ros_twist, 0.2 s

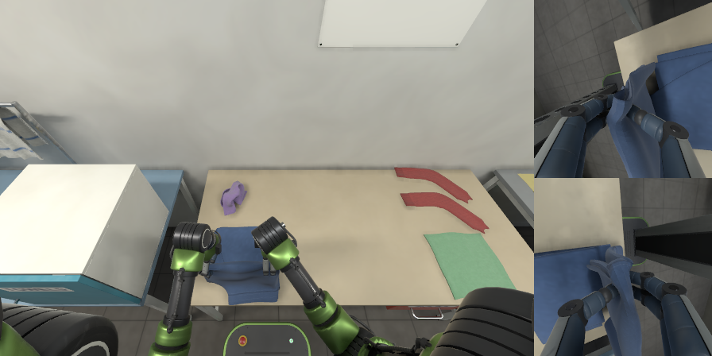R 333 -7 988, -35 -1 -94, -94 -1 35, 3, tips 0 -8 141, 12 12 146, -12 12 146. L 326 197 988, -34 12 -93, 88 -32 -36, 1, tips 0 8 141, 12 -10 145, -12 -10 145. Base. Head 0 52. Camera 108 1 1761, 62 0 -78, 0 -100 0

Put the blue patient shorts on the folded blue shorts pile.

right_twist: {linear: {x: 0.046, y: -0.001, z: -0.045}, angular: {x: -0.01, y: 0.04, z: 0.03}}
right_gripper: {position: 0.000}
right_thumb: {thumb_x: 0.000, thumb_y: 0.000, thumb_z: 0.000}
right_index: {index_x: 0.000, index_y: 0.000, index_z: 0.000}
right_middle: {middle_x: 0.000, middle_y: 0.000, middle_z: 0.000}
left_twist: {linear: {x: 0.047, y: 0.001, z: -0.047}, angular: {x: 0.00, y: 0.00, z: 0.00}}
left_gripper: {position: 0.000}
left_thumb: {thumb_x: 0.000, thumb_y: 0.000, thumb_z: 0.000}
left_index: {index_x: 0.000, index_y: 0.000, index_z: 0.000}
left_middle: {middle_x: 0.000, middle_y: 0.000, middle_z: 0.000}
cmd_vel: {linear: {x: 0.000, y: 0.000}, angular: {z: 0.00}}
head: {pan: 0.00, tilt: 0.00}
